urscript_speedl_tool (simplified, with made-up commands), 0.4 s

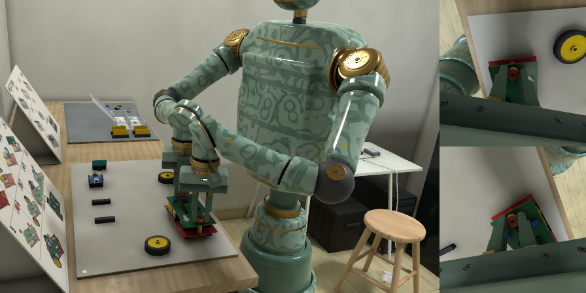R -61 489 1006, 0 100 2, 100 0 7, 18. L -4 489 876, 0 100 -1, -100 0 -6, 18. Base. Camera 1410, 3 33 94, 100 -9 0

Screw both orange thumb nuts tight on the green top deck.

right: speedl(in_tool([0.002, 0.001, 0.000, 0.00, 0.00, 2.26]), a=5)
right: rq_move(232)
left: speedl(in_tool([0.001, 0.000, 0.000, -0.02, 0.00, 2.25]), a=5)
left: rq_move(233)
set_base([0.000, 0.000, 0.000])
